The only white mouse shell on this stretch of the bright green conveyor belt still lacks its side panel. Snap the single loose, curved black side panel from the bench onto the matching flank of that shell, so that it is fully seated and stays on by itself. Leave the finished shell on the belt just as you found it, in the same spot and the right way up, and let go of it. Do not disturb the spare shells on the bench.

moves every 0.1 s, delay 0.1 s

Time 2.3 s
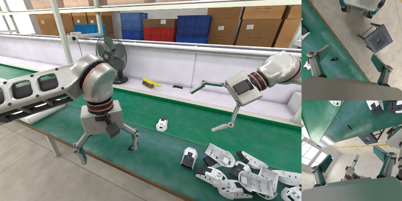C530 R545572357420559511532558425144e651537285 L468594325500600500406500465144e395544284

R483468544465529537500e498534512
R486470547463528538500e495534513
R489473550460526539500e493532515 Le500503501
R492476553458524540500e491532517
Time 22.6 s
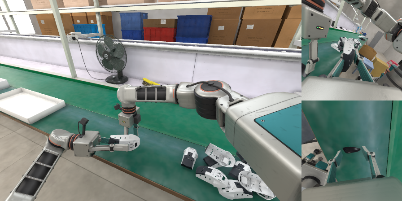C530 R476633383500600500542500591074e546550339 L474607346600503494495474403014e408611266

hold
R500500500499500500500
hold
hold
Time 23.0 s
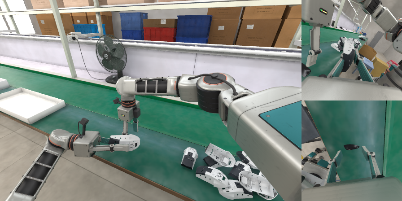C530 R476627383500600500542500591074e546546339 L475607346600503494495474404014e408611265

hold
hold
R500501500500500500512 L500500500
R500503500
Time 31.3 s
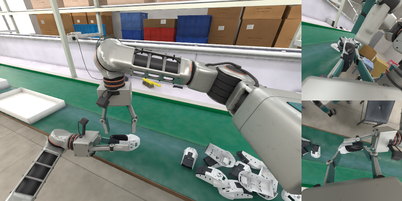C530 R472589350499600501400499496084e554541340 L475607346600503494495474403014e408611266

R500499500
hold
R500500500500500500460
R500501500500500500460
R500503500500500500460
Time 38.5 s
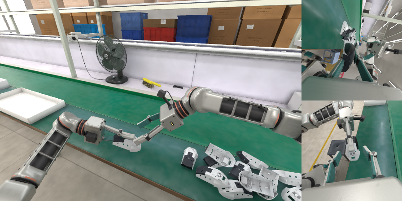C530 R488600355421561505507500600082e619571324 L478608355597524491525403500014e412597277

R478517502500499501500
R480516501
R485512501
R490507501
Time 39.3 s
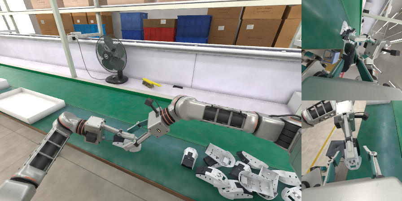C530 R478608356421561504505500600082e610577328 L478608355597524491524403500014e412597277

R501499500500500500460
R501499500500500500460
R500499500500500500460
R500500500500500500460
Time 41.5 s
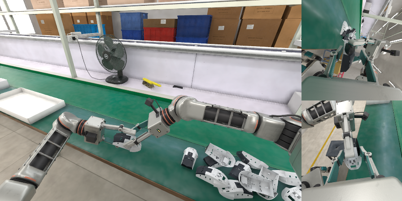C530 R478608356421561504505500600059e610577327 L478608355597524491524403500066e412597277

L498499500
L495498500
R501500500 L486496501
R503500500 L475494502
R508502499 L462491504
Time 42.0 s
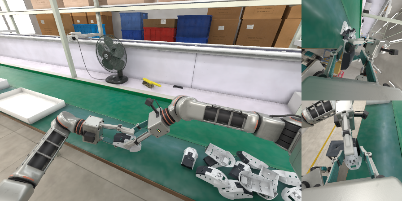C530 R478608356421561504505500600059e610577327 L475607356597524491524403500066e411597277

R515503498 L452488504
R520505498 L449487505
R523506498 L452488504
R522505503499502498500 L463490503
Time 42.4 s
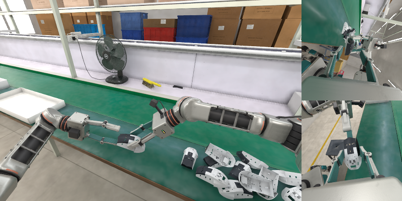C530 R483609356421561504505500600059e614576325 L460603357597524492524403500066e404590278

R519504511496507495500 L475494502
R519502526492516491500 L488497501
R522501543487527486500
R526500557485536483500 L498500500
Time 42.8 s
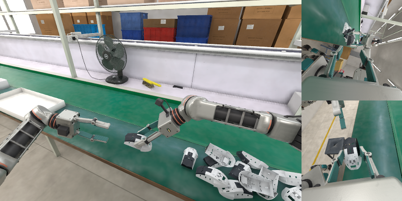C530 R490610360425566509516505599059e618574324 L452601358597524491524403500066e400584280

R528499563484542483500
R529500566486545484500
R530500566489547485500 L500500500
R530499567492548486500
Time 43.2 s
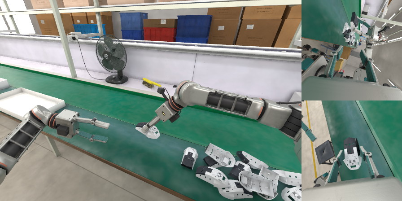C530 R500610381448581526561515578059e612566329 L451601358597524491524403500066e400583280

R530498567495550488500
R531498567498551490500
R531499566502551491500
R530503563505548492500e452486515
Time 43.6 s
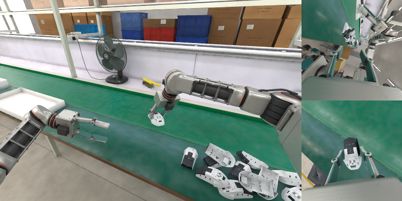C530 R510610404479589541595508530059e599559336 L451601358597524491524403500066e400583280

R527510559507545493500e450492512
R521520547508535495500
R514530531507524497500
R507538516505512498500
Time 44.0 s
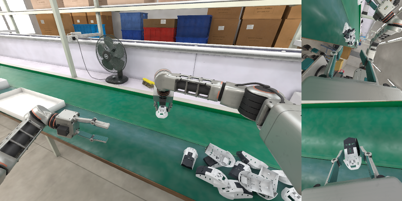C530 R519614423509586550598501481059e583556341 L451601358597524491524403500066e400583280

R503541506
R500541501501501500500
R500538500
R500531500
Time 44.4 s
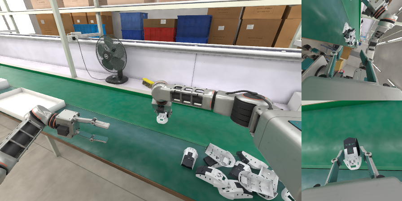C530 R520627425513585552597500474059e578562341 L451601358597524491524403500066e400583280

R500521499
R500511500
hold
R500502500
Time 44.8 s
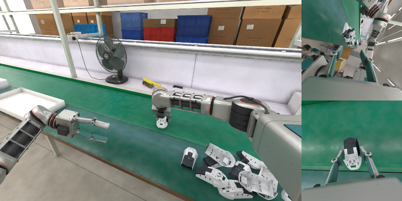C530 R520634425513585552597501474059e577567340 L451601358597524491524403500066e400583280

hold
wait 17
R500501500
R500503500
R500507500
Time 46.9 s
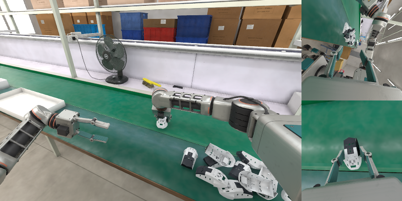C530 R520634425513585552597501475059e577567340 L451601358597524491524403500066e400583280

R500511499501499499500
R500513499
R500513499502499499500
R500510499
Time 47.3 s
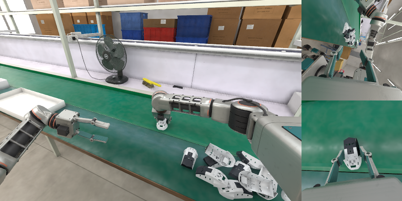C530 R520638425513584552597500475059e577568340 L451601358597524491524403500066e400583280

R500507500e500500500
R500504500500499500500
hold
R500502500
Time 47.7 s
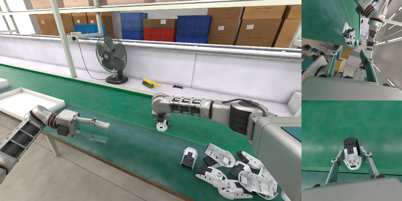C530 R520640425513583554597500476059e577569340 L451601358597524491524403500066e400583280

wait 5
R500502500500500499529
hold
hold
R500502500
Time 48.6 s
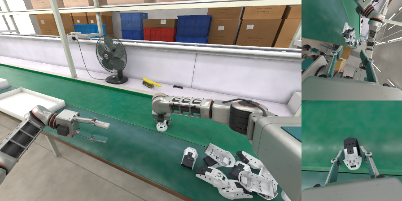C530 R520640425513583554597500476061e577569340 L451601358597524491524403500066e400583280

hold
hold
R500499499
R499497498
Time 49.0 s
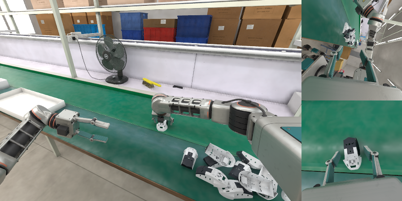C530 R520640425514583554597500476088e577569340 L451601358597524491524403500066e400583280

R498491494
R497480488
R496468482
R495455479
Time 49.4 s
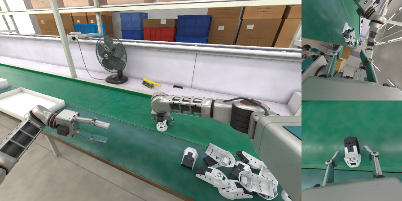C530 R520636422513583554597500476088e578568340 L451601358597524491524403500066e400583280

R495448479
R496445483e509471502
R497450488
R498462493
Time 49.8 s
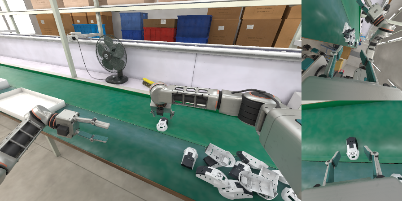C530 R518619416513583554597500476088e583561340 L451601358597524491524403500066e400583280

R499477496
R500489498
hold
hold
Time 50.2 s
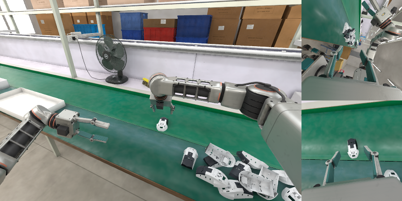C530 R518611414513583554597500476088e584555340 L451601358597524491524403500066e400584280

hold
hold
hold
hold
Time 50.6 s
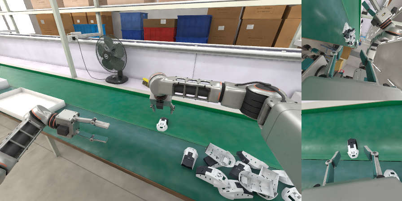C530 R518611414514583554597500476088e584555340 L451601358597524491524403500066e400584280

hold
hold
hold
hold
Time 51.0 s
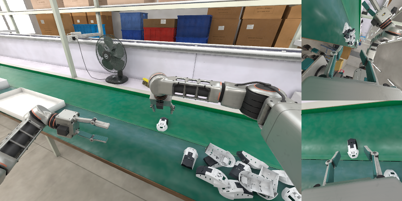C530 R518611414514583554597499476088e584555340 L451601358597524491524403500066e400584280

done
